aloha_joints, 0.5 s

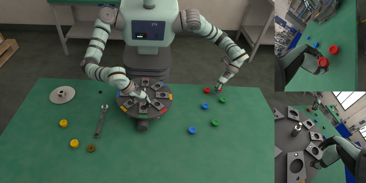R joints 62 26 -31 86 105 -102 -3, 523 -17 121, 0 0 -100, 6 100 0, 51, tips 12 7 104, 18 71 105, 3 71 105. L joints -22 50 32 122 109 -88 -13, 305 425 46, 0 0 -100, -77 64 0, 29, tips 12 -18 104, 18 -59 105, 3 -59 105. Torso joints 219. Base. Camera 1142 19 822, -71 -6 -70, -7 100 -1
[-0.379, 0.870, 0.551, 2.130, 1.903, -1.542, -0.226, 0.35, 0.012, -0.018, 0.104, 0.018, -0.059, 0.105, 0.003, -0.059, 0.105, 1.085, 0.446, -0.537, 1.494, 1.838, -1.783, -0.049, 0.63, 0.012, 0.007, 0.104, 0.018, 0.071, 0.105, 0.003, 0.071, 0.105, 0.219, 0.000, 0.000, 0.000]

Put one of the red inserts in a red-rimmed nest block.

[-0.092, 1.015, 0.273, 2.305, 1.728, -1.517, 0.240, 0.17, 0.015, -0.038, 0.099, 0.017, -0.044, 0.101, 0.003, -0.051, 0.102, 0.943, 0.666, -0.428, 1.659, 1.761, -1.719, 0.157, 0.64, 0.012, 0.006, 0.104, 0.018, 0.071, 0.105, 0.003, 0.071, 0.105, 0.219, 0.000, 0.000, 0.000]
